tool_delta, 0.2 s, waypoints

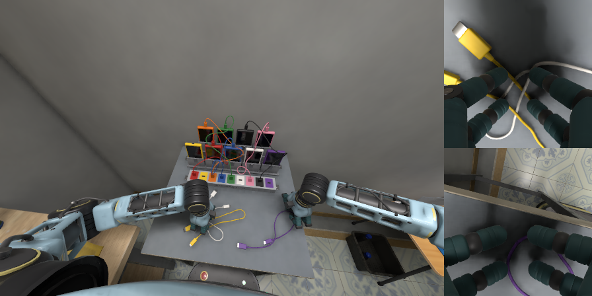R 284 620 204, 7 100 1, 15 0 -99, 16, tips 19 -16 109, 19 15 109, -19 17 109, -19 -17 109. L -68 603 170, 0 100 0, 32 0 95, 20, tips 19 18 131, 19 -18 131, -19 -18 131, -19 18 131. Base. Camera 622, 0 75 67, 100 0 0

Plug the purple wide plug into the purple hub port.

R502500474499499500502t500500500i500501500m500501500r500500500 L501500501501500500499t500500500i500500500m500499501r500500500 B500500500
